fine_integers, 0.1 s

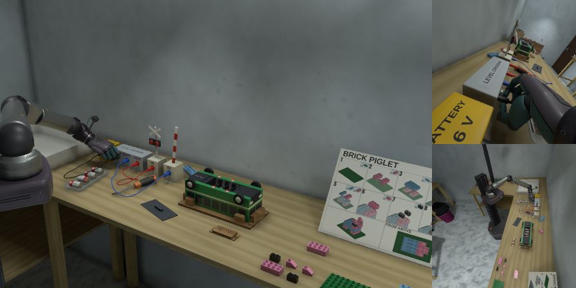R 469 468 32, 43 -1 -90, 48 -84 24, 7, tips 17 32 107, 18 61 109, 6 45 63, -10 43 56, -22 42 51. Base. Camera 27 -1599 943, 38 85 -37, 91 -41 0
46881,46817,3189,28177,8250,6313,666,1685,3165,10695,1809,6142,10863,623,4519,6262,-1040,4292,5579,-2210,4229,5078,0,0,0

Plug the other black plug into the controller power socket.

46814,46758,3337,28171,8246,6318,1626,1689,2478,10714,1708,6975,10731,623,4308,6987,-1038,4073,5997,-2163,4059,5443,13,8,-2
